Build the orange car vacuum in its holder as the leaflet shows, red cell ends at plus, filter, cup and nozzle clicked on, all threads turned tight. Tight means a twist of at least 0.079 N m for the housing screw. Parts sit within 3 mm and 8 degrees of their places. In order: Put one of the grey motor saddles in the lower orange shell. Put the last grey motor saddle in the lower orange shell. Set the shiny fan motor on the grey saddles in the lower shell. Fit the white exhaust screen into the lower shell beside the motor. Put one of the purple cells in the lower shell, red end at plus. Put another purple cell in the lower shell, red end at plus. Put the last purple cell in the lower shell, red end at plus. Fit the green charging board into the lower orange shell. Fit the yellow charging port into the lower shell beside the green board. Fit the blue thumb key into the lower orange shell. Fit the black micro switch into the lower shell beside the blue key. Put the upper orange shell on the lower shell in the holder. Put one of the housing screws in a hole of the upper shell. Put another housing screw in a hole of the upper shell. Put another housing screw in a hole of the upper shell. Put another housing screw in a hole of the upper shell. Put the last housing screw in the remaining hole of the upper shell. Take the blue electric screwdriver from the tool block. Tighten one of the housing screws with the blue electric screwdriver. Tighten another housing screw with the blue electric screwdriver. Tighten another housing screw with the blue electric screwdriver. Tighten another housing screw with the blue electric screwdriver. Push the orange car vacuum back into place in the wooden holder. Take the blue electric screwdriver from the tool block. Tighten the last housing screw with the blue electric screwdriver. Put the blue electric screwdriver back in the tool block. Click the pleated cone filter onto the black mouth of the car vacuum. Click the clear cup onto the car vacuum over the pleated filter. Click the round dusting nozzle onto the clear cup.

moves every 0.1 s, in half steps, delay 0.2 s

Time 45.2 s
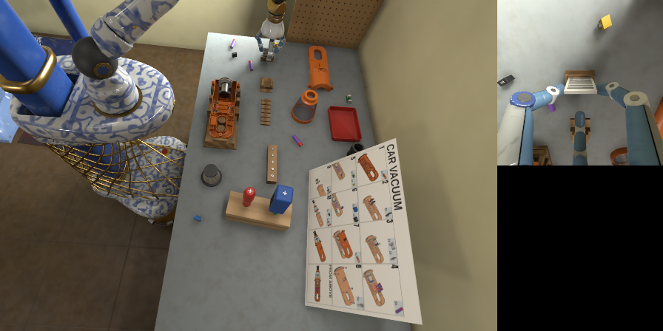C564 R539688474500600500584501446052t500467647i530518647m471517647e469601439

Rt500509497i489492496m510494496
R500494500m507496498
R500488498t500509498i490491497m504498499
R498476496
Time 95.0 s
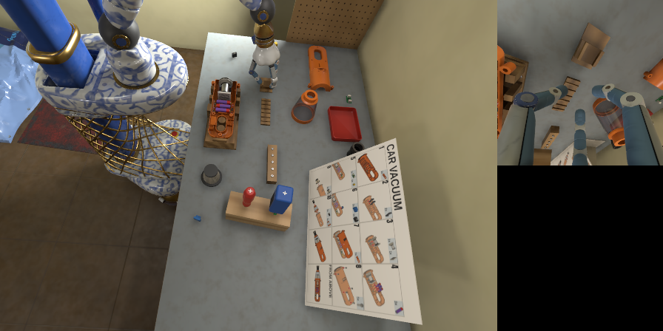C564 R536679428520597489597479491043t500470647i525515646m475515647e459566437

hold
hold
hold
hold
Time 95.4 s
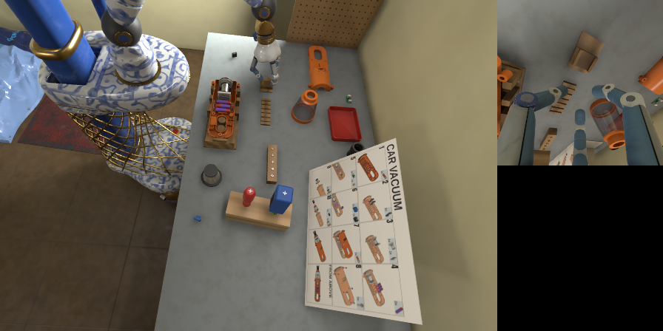C564 R536678430520597489597479491043t500470647i525515646m475515647e460566442

R502500500500498500500
R518500500498492496500
R540502499497484494500
R568506498495470489500
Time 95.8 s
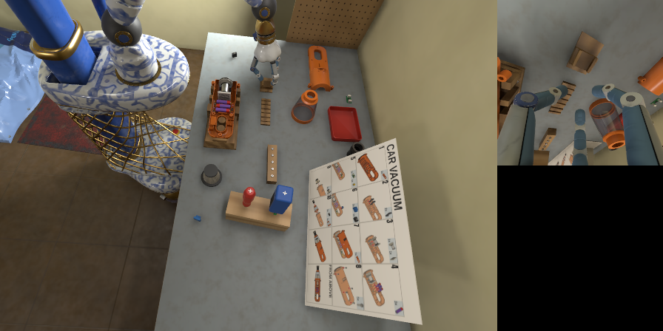C564 R537678430521597489597478492043t500470647i525515646m475515647e460566442

R594508497492460485500
R602506499488456483500
R606506498486456479500
R606508498486456479500
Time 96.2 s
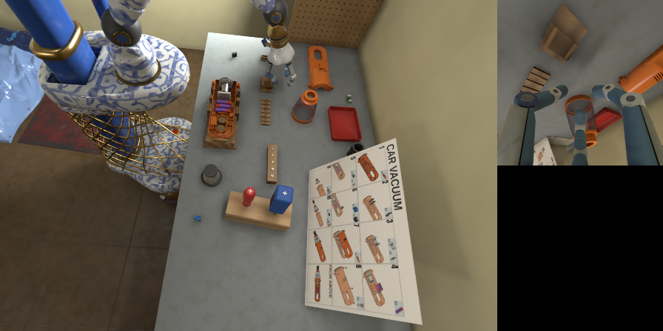C564 R554680430531595491594471516043t500470647i525515646m475515647e467570440

R606508498484456480500
R606508498481458478500
R607506500479458478500
R606508498477460478500
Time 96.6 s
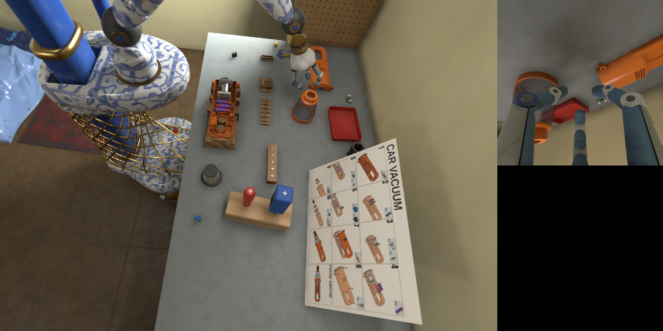C564 R577682430546588493579463549043t500470647i525515646m474515647e478580436

R606508498477462478500
R609514500477462478500
R605522500478466480500
R576526499486480485500
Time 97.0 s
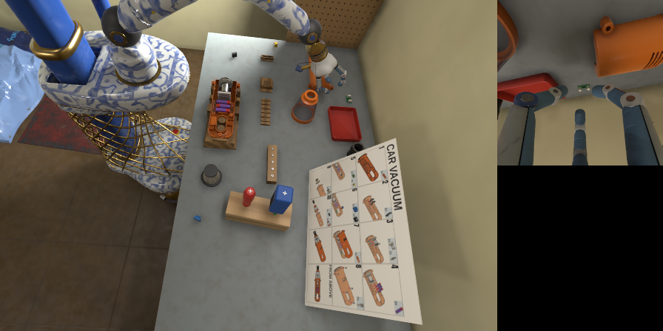C564 R601683431560580496555463575043t500470647i525515646m474515647e489594432

R546526499495492491500
R524516497
R512508499
R504502502
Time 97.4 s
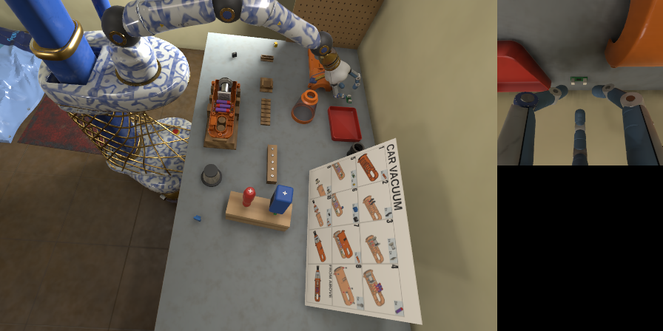C564 R616689430566575497541467585043t500470647i525515646m474515647e497612429

hold
hold
hold
R498494500490492499500
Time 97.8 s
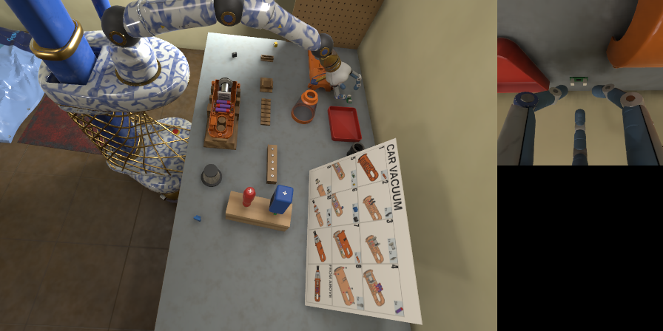C564 R617689430567574497541466585043t500470647i525515646m474515647e498614429

R498486500480482500500
R496476500470470501500
R494474499460462501500
R492478501454458501500
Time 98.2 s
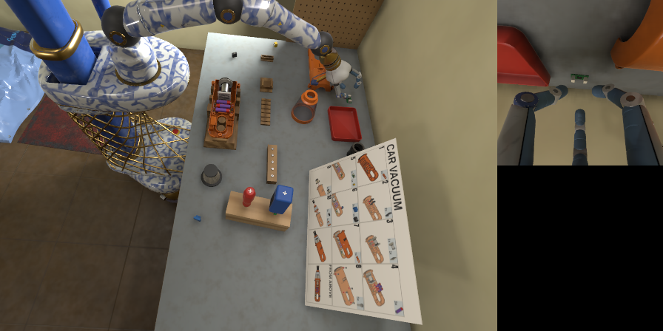C564 R616687430567574496533475591043t500470647i525515646m474515647e498613429

R492482503452456501500
R494488501452456501500
R494494501452458503500
R492498503452458503500
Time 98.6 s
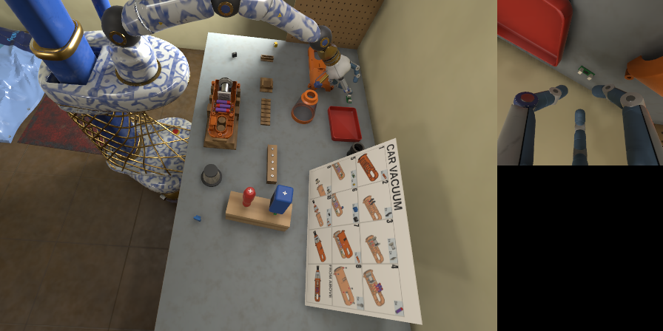C564 R615683431569572493501509600043t500470647i525515646m474515647e496608430

R492500501452458503500
R492500501452458503500
R494500501450458504500
R494502501450458506500
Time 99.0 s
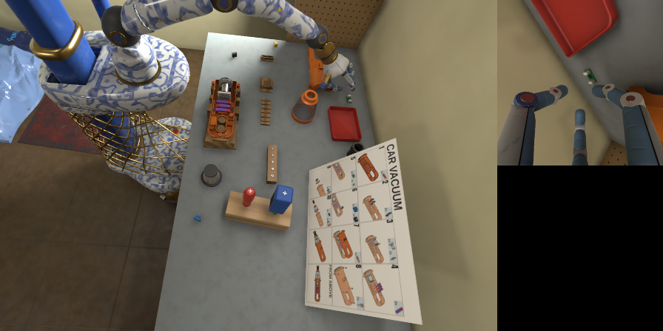C564 R613683431570570490469543585043t500470647i525515646m474515647e495605431

R494504503452460505500
R492508501452460505500
R494512501450460506500
R500524500451462508500
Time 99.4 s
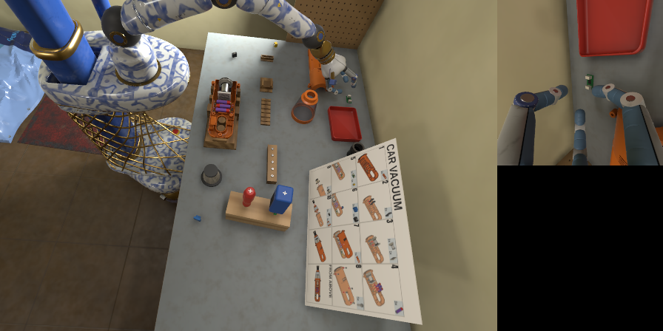C564 R612683431572568487445567550043t500470647i525515646m474515647e494604432

R508534499455464507500
R518534496470476503500
R523528493488490501500
R518518496
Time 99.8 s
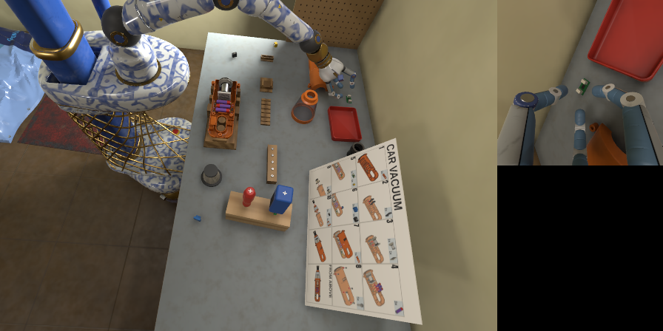C564 R613689431573567484433574507043t500470647i525515646m474515647e495606435

R510508497
hold
hold
hold
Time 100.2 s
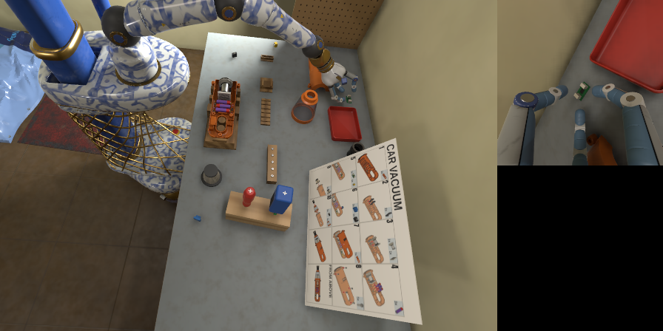C564 R616692430573567483433574504043t500470647i525515646m474515647e498613433

R508500501
R518502502
R528508501
R532512500
R528516499500500498500
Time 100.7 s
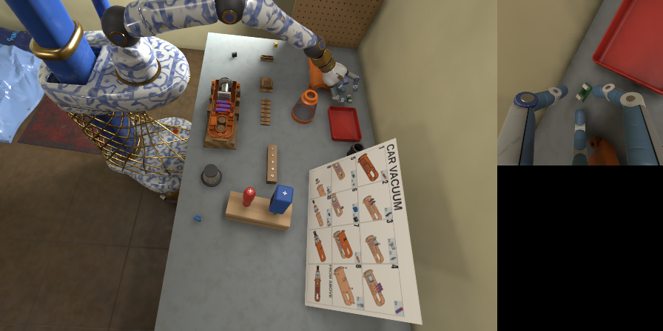C564 R618693430573567483433574504043t500470647i525515646m474515647e499616432

R522514496
R513510494
R508506495
hold
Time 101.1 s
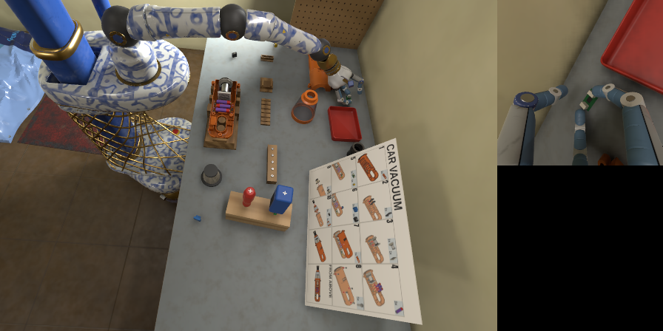C564 R624696430573567483433574504043t500470647i525515646m474515647e501629431

Rm499502500
Rm499503501
hold
Rt500503500i498499501m502501501
Rt500506500i496498501m504499501
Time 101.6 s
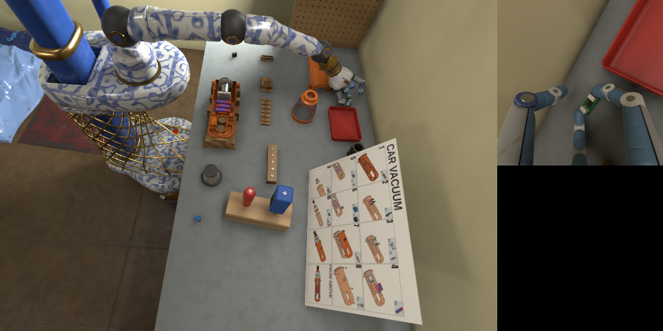C564 R625696429573566483433574504042t500470647i525515646m475513646e501631431

Ri496498500m505499500
Rt500506500i495497500m505499500
Rt500502499i497498499m504500499
Rt500504498i492496497m507497497
Rt500505497i489495495m511496495
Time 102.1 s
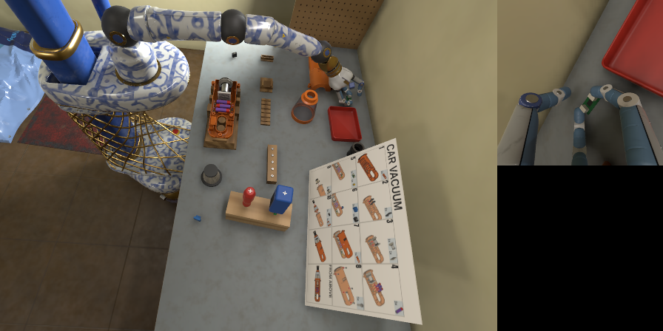C564 R625697429573566483433574504034t500476647i523513647m477511647e501631431

R498496500
R496490502m510497496
R492478503
R486470502
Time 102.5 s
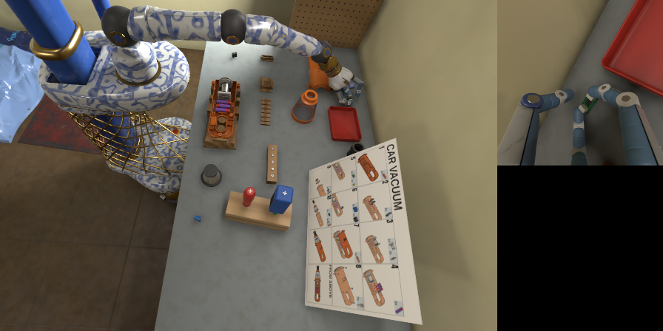C564 R625696429573566483433574504028t500481644i522510646m478509646e501631431

R474456505
R460448502
R436442485500496502500
R417440463502494502500
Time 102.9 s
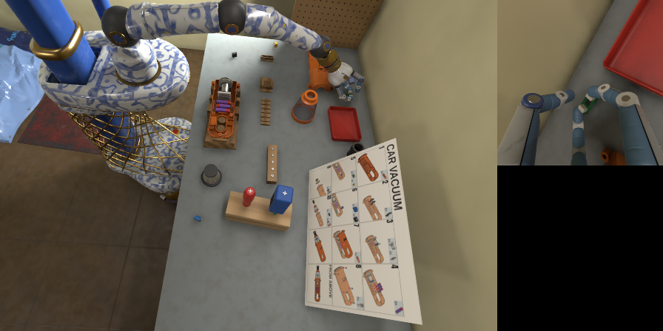C564 R622690430573566483434575504027t500482644i522509646m478509646e500620431

R408440448502492502500
R407444446502490504500
R409448446502490504500
R407448444502490502500
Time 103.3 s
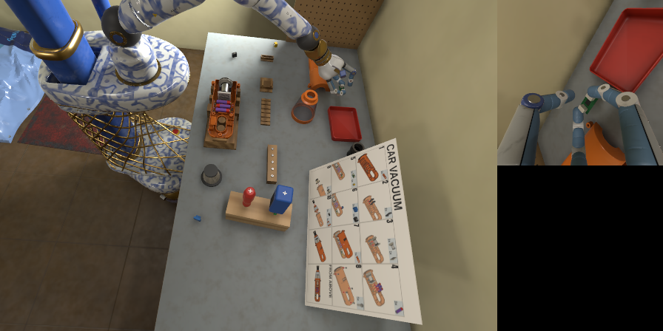C564 R606677423574566487434575502027t500482644i522509646m478509646e489594430

R405448444502490502500
R407450444500490502500
R413460443500490502500
R418474447502490502500e413472393
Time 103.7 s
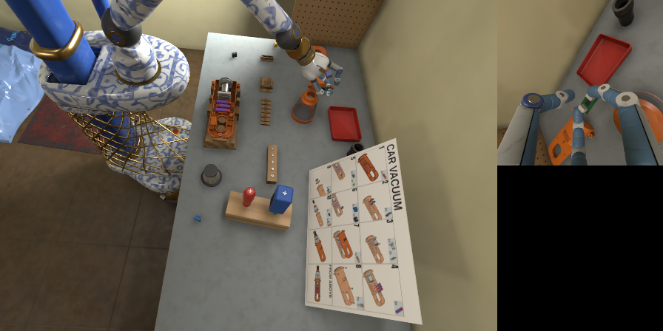C564 R586665411575566494434575498027t500482644i522509646m478509646e473576423

R423500440500490502500e430484415
R428532432500490500500
R449568437500490500500
R469594443498494500500
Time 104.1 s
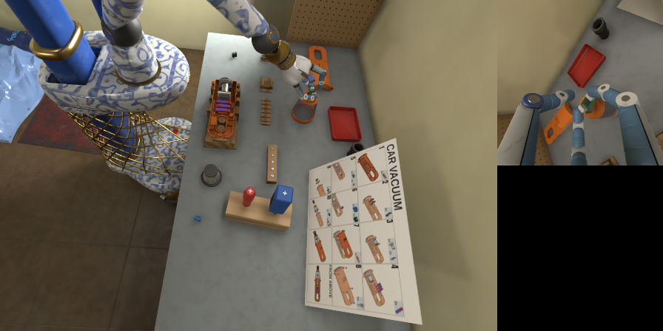C564 R569658398575566499434575494027t500482644i522509646m478509646e456568406

R484606449496496500500
R491606455
R492586467496498500500
R496558482e540534499
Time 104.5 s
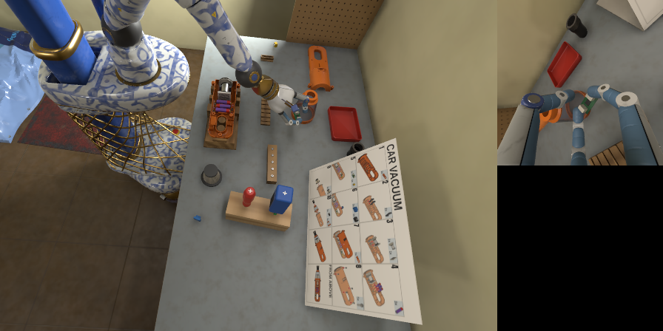C564 R561677386575566502434575489027t500482644i522509646m478509646e463574402

R499530494e528520513
R500514498e518510514
R500506498
R500502500
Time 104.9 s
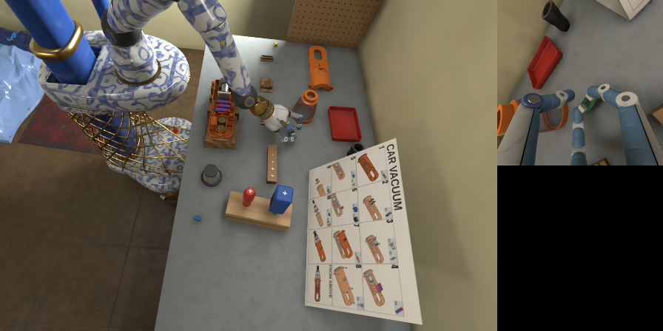C564 R560691381575566502434574487027t500482644i522509646m478509646e472582400

hold
hold
hold
hold
hold
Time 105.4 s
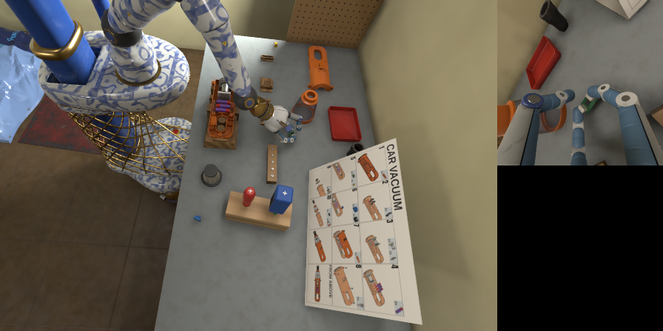C564 R560692381575567502434574487027t500482644i522509646m478509646e473582401

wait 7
R498504500504500500500
R498510498506500501500
R500514496508500501500
R500516498510500501500
R498514498
R498510500502500502500
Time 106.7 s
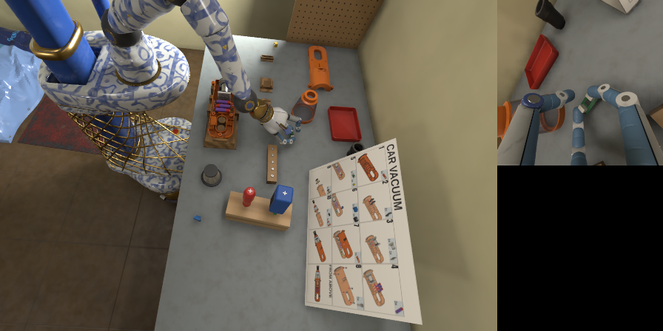C564 R559694380574567504434574490027t500482644i522509646m478509646e473584399

hold
R500500500
hold
hold
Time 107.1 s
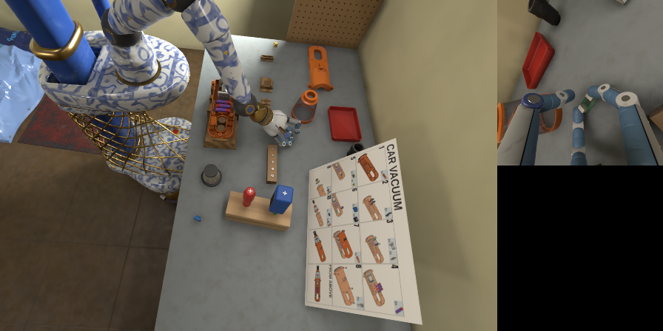C564 R559696380574567506433574493027t500482644i522509646m478509646e473585397

hold
Rt500499500i492499497m509498497
Rt500495502i497502499m504501499
Rt500489502i503505500m498505500
Rt500488502i505506501m495507500
Ri505505501m495507500
Rt500496501
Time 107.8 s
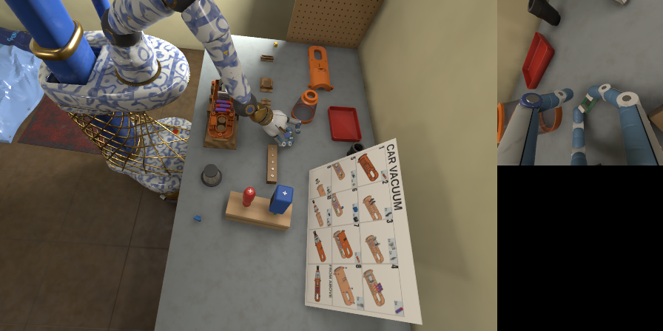C564 R559696380574567506433574493032t500477645i523511646m477510646e473585397

R498498500
R496496500m498503501
R494490499i500501500
R490482499m499501501
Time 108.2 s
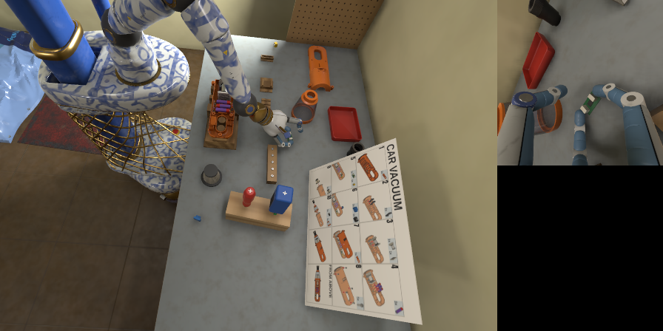C564 R559696380574567506433574493045t500469647i527515646m474515646e473585397

R486478500m500499500
R488480499
R492488499m501499500
R496494498
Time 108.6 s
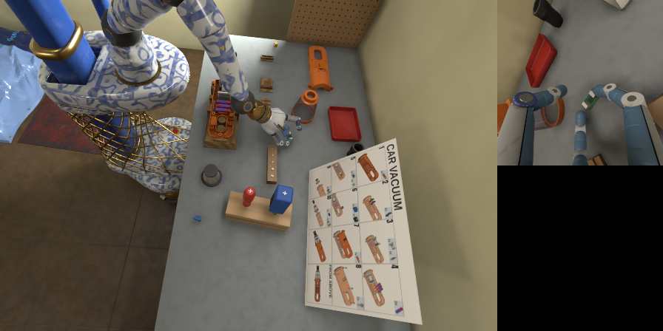C564 R557693380574567506433574493047t500469647i527516647m472517647e471582398

hold
hold
R500496502508508501500i501500500
R498492504520516500500
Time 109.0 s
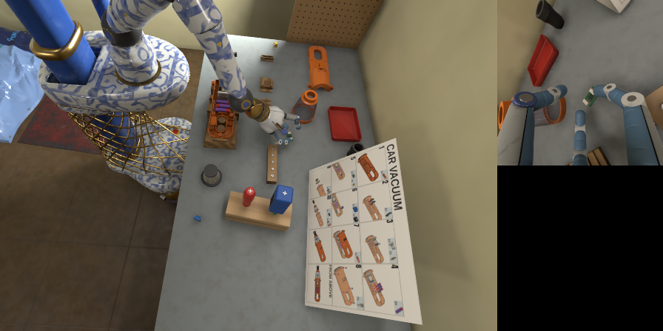C564 R556691380574567506433574493046t500469647i527516647m473516647e469581398

R498486504532528500500
R498482504543538503500
R499482506547542505500
R501482506549542505500
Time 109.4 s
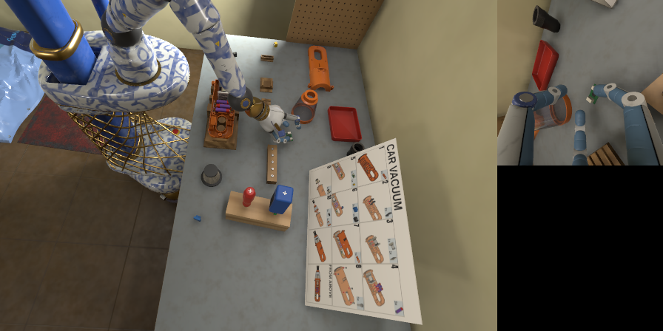C564 R556689381574567506433573511047t500469647i528516647m473516647e468580397

R501480508549542503500
R499480508549544503500e474492481
R499482506547544507500
R500484504545542509500
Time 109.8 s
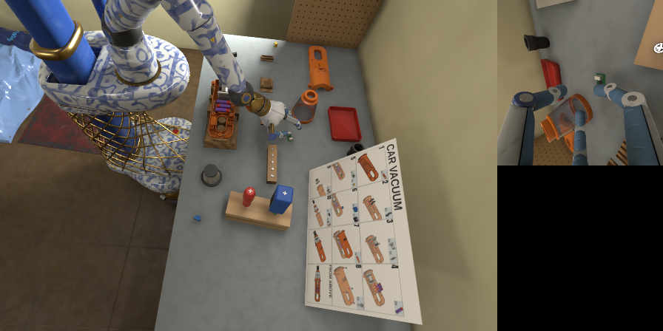C564 R556685382574567506442558557047t500469647i528516647m473516647e463577394

R503488506542538513500
R507494505534534518500
R510492497531536523500t500499500m499500500e450556399
R511488493529540529500e475560422
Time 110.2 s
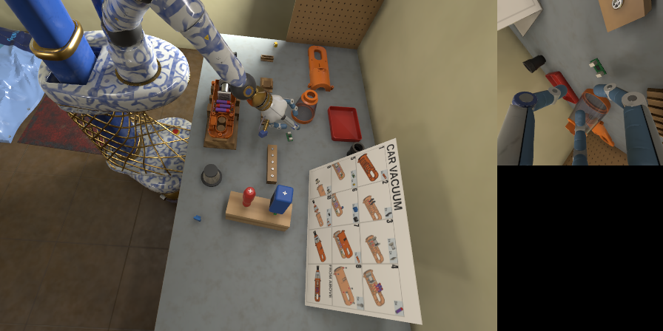C564 R556682384571570506462530588047t500469647i528516647m473516647e457577388

R512492501529540539500
R516498500521538546500
R518500498518538550500
R518502498514540551500
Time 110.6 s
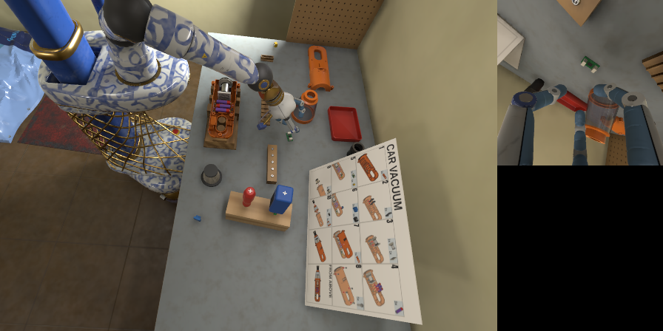C564 R558680382555584504487504599048t500468647i528516647m472516647e452588373

R518506498508540551500
R520514498503540548500
R518524498501534540500
R510534499497520525500
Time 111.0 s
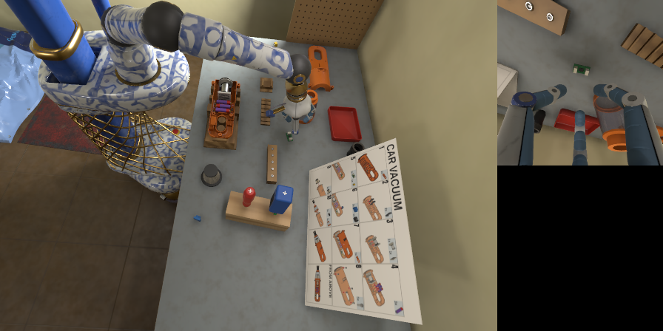C564 R560681381520598503518494598048t500468647i528516647m472516647e469597379

R504532502
R502520500498502502500
R500510500
hold
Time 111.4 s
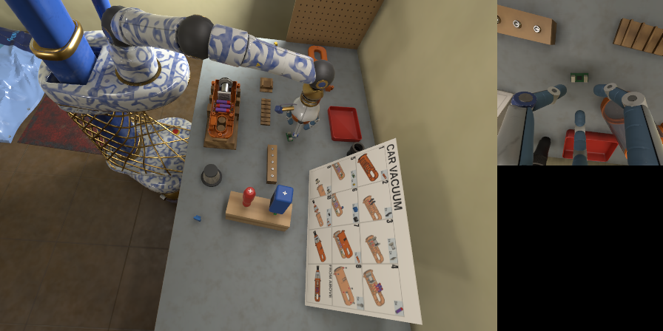C564 R562688381501600501535499594048t500468647i528516647m472516647e481607386

R500498500
hold
hold
hold
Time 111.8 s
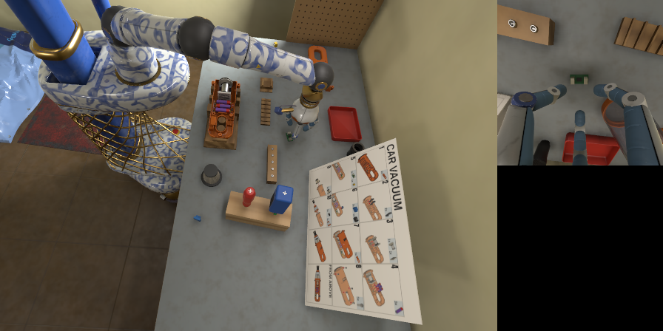C564 R562689381500600501535499594048t500468647i528516647m472516647e482608386

R498512498498500500500
R498524498498502500500
R498534498
R498536498
R498528498
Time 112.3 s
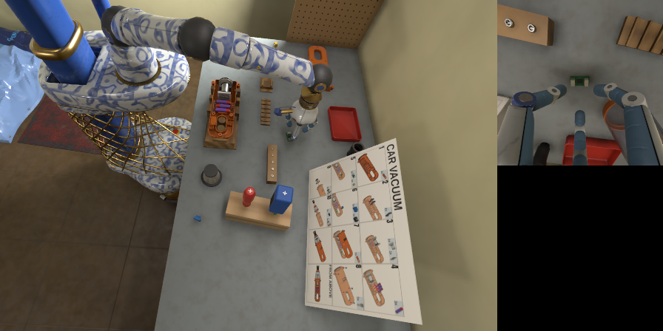C564 R561691381500600500536500593048t500468647i528516647m472516647e482609386

R500514498
R500506500
hold
hold
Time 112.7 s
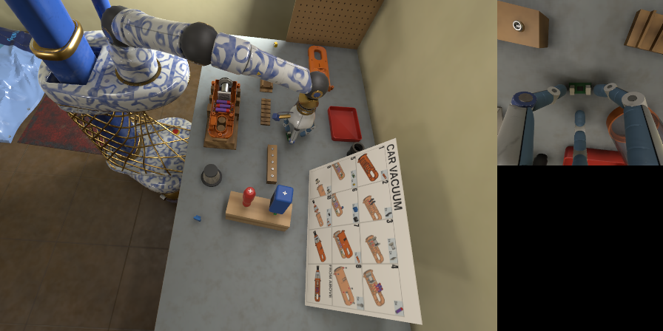C564 R561697380500600500536500593048t500468647i528516647m472516647e483611385

hold
Rt500505500i496498500m505498500
hold
Rt500505500i496498500m505498500
Rt500505500i496498500m505497500
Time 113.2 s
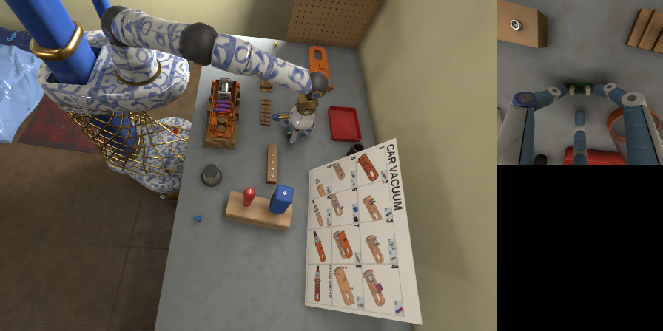C564 R561698381500600500536500593044t500470647i526515647m474515647e483611385

Rt500505500i496498500m504497500
Rt500501500i496497500
Rt500503498i496497498m503498498
Rt500506497i493494496m506496496
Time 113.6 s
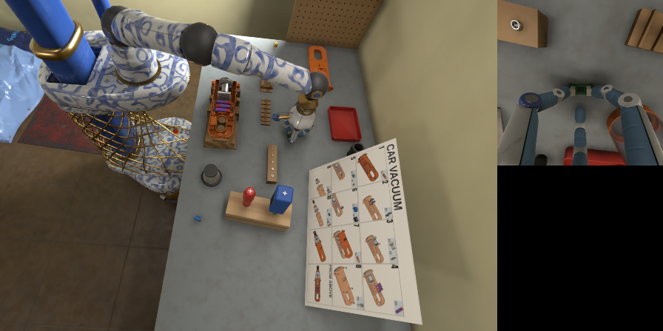C564 R561698381500600500536500593034t500475647i523514647m479512647e483611385

R500498500t500507497i493495496m506496497
R500492500t500507498i493494497m505497498
R498484500i495493498
R494474501e496488496
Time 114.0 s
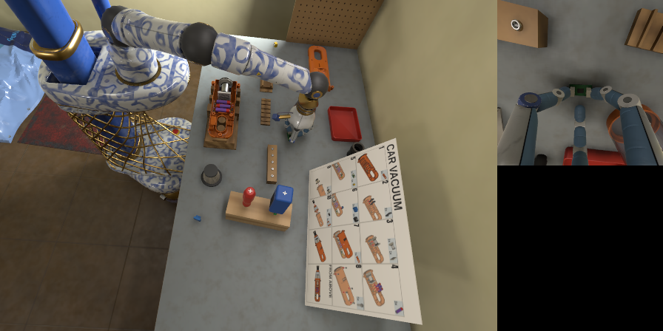C564 R561697381500600500536500593028t500476646i520514646m485508644e483611385

R482466500500502502500i495492497e483478492
R460464502500504504500e470460487
R434464503501506506500e454444481
R410466504503506510500
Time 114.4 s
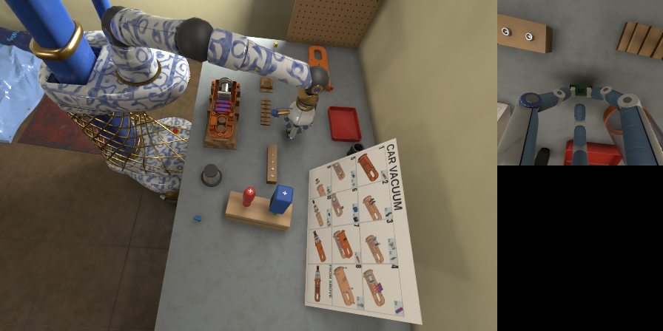C564 R558691381499600500537500593027t500476646i521515646m487507643e481608385

R394468504505508511500
R388470505505510511500i495491497
R384472505503510512500
R386472507503508512500e425442498
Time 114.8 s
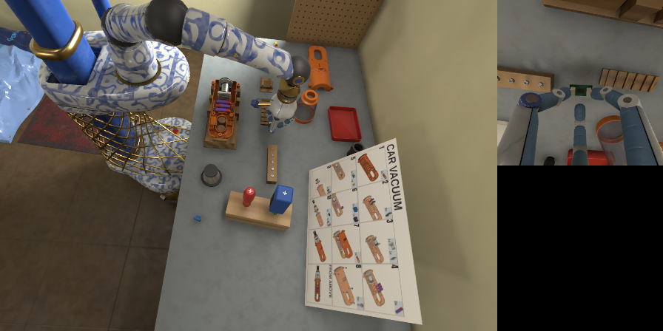C564 R538684381494600501542501591027t500476646i520515646m487507643e468594380

R386472507506508513500e426448502
R386472505506508513500e427448512
R388474505504510514500e430450520
R388478505504510514500e430454526
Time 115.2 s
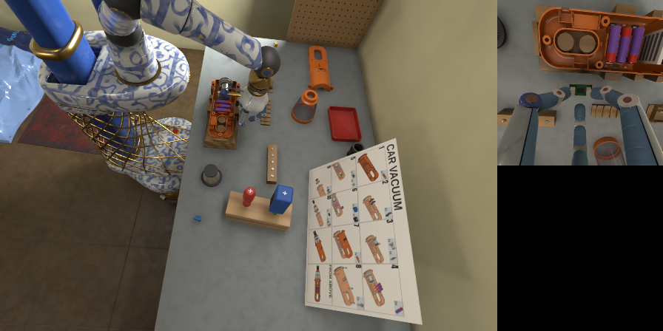C564 R513678382487599504548503588027t500476646i521514646m487507643e450580380

R408494504503506512500e448470520
R448516504503504508500
R480524500
R492516499i496491497
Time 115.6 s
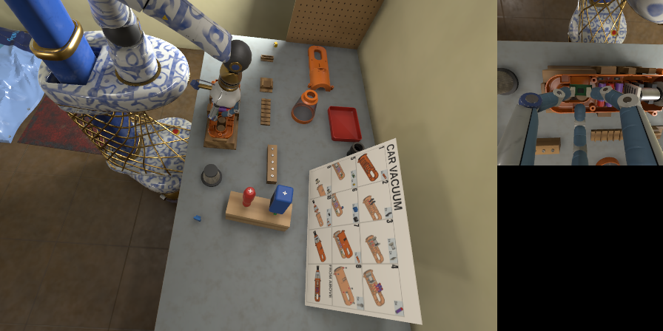C564 R492675383480598506552505585027t500476646i521514646m487507643e436570386

R496506500
hold
R500500500
hold
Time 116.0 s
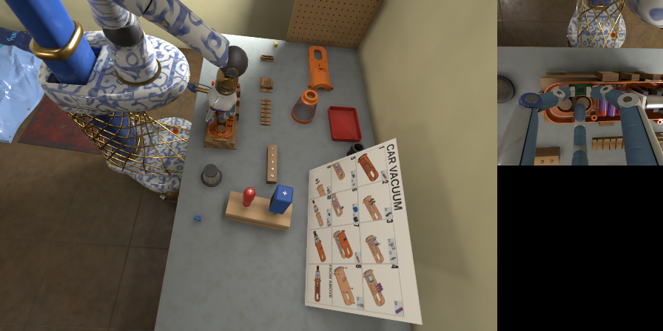C564 R490678383479598507553505585027t500476646i522513646m487507643e436570385

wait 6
R500504502500500498500
R502510502500502496500
R502510502500502496500
R502510502500502496500
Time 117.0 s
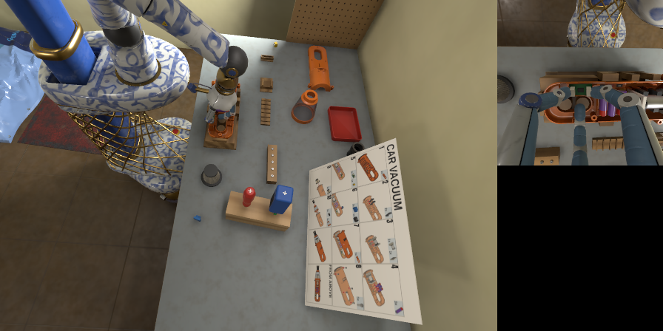C564 R490679384480598507553505585027t500476646i522513646m487507643e436570385

R502510502
R502510502500500498500
R502508500
R502506500
